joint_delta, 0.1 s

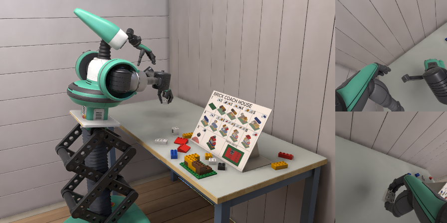R joints 89 -15 -89 66 45 -103 110, 500 160 879, 1 0 -100, 84 -54 1, 25, tips 14 26 124, 23 67 125, 6 67 125, -10 43 56, -22 42 50. L joints 94 82 -52 122 83 -90 39, 448 312 1112, 0 0 -100, -100 -1 0, 96, tips 15 12 123, 21 -106 124, 4 -106 125, -13 -107 122, -28 -104 102. Torso joints 218. Base. Camera -472 -1577 1426, 47 83 -30, 87 -50 -1

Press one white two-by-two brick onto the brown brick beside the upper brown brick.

R500503500503500500500485t503532488i498482494m499485494r500500500l501499501 L501498500500499498502500 B500499497
